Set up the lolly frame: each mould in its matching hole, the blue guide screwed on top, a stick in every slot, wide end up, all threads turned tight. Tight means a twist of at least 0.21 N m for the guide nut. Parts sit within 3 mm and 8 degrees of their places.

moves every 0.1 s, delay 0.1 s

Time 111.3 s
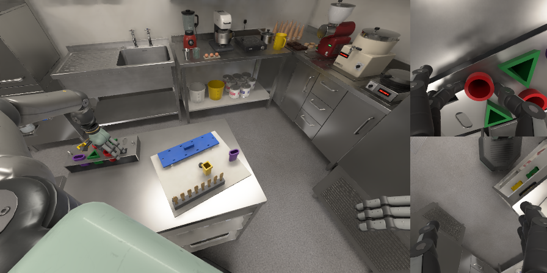C547 R604595273501600501410500543126t500425645i523574647m500574647r477574647e624499204 L375666380502600498404503529041t500531644i523421645m500473646r477423645e383557317 E525547

Lt500497499m500504499
Lt500501500i500499500m500499500
Li500499500
Lt500501500
Lt500502500m500500499
Lt500504500m500498500
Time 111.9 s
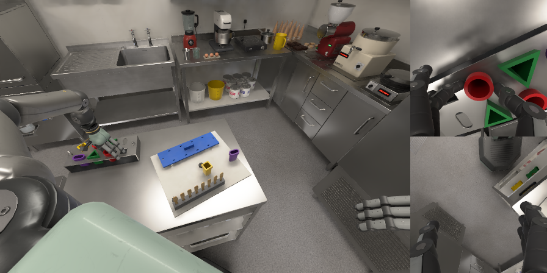C547 R604595273501600501410500543126t500425645i523574647m500574647r477574647e624499204 L375666380502600498404503529044t500532644i523420645m500470646r477423645e383557316 E525547

Lt500507500i500493496m500493500r500492496
Lt500507500i500487493r500486492
Lt500507500i500483489m500496500r500483490
L501497499t500506501i500485489r500487491
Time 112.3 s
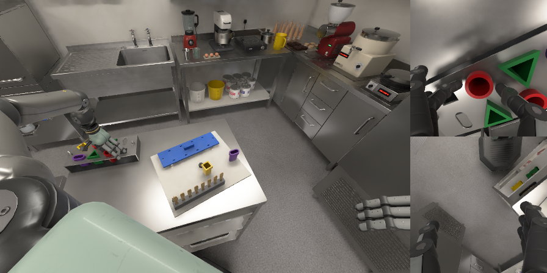C547 R604595273501600501410500543126t500425645i523574647m500574647r477574647e624499204 L375666380502600498404503529056t500538644i523409639m500465646r477411639e383557316 E525547

L502488499i500491493r500489492
L505479498501502500500t500499501i500492494r500490493
L518474496501509500500m500503500
L534475492500517500500t500493499i500501500m500509499r500499500
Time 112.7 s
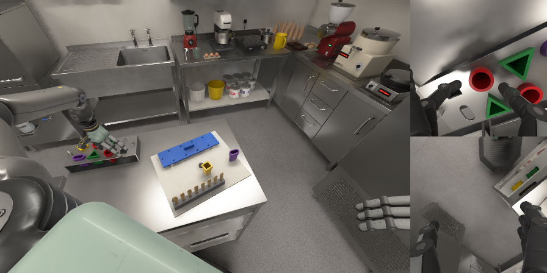C547 R604595273501600501410500543126t500425645i523574647m500574647r477574647e624499203 L377660379502600498405503531059t500541645i523399630m500465646r477400631e381556314 E525547

L549482490500524500500t500498500i500500499m500500501r500499499
L558491489500529500500t500498500m500501500
L562496489500532500500t500499500m500495500
L563498489500532500500i500496496m500497500r500497497
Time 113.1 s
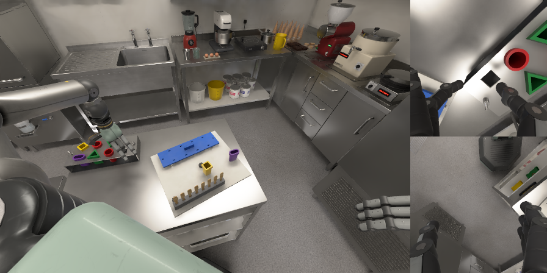C547 R604595273501600501410500543126t500425645i523574647m500574647r477574647e624499204 L403654376501600498428502570053t500538645i523402633m500467647r477400632e380554313 E525547

L563499489500532499500
L562500488500531499500e517496521
L562499488500532499500e522494524
L563498488500532500500e527495528
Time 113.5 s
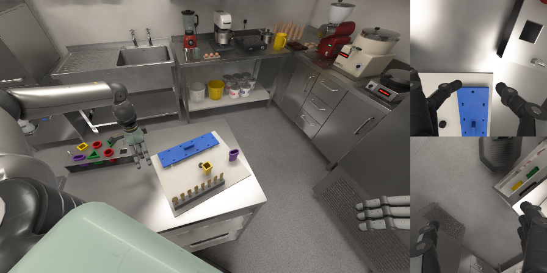C547 R604595273501600501410500543126t500425645i523574647m500574647r477574647e624499204 L430654371500600498469502595054t500537645i523402634m500465647r477400631e387552321 E525547

L562499488500531500500i500496496e532496528
L562500489500531500500
L562499489499532500500
L562499488499532499500
